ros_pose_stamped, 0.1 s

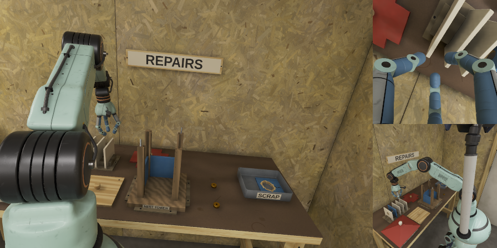R 616 141 155, 1 -10 -100, 1 100 -10, 34, tips 0 -25 147, 22 13 146, -22 13 146. Base. Camera -339 -224 610, 93 -1 -37, 3 -100 9
pose: {position: {x: 0.6158, y: 0.1411, z: 0.1553}, orientation: {x: 0.004, y: 0.999, z: -0.049, w: 0.007}}
gripper: {position: 0.0340}
thumb: {thumb_x: 0.0000, thumb_y: -0.0247, thumb_z: 0.1466}
index: {index_x: 0.0219, index_y: 0.0126, index_z: 0.1463}
middle: {middle_x: -0.0217, middle_y: 0.0126, middle_z: 0.1464}
base: {forward: 0.0000, left: 0.0000, turn_left: 0.000}

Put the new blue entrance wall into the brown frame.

pose: {position: {x: 0.5984, y: 0.2021, z: 0.1532}, orientation: {x: 0.004, y: 1.000, z: -0.016, w: 0.003}}
index: {index_x: 0.0217, index_y: 0.0127, index_z: 0.1462}
middle: {middle_x: -0.0223, middle_y: 0.0127, middle_z: 0.1469}
base: {forward: 0.0001, left: 0.0000, turn_left: 0.000}
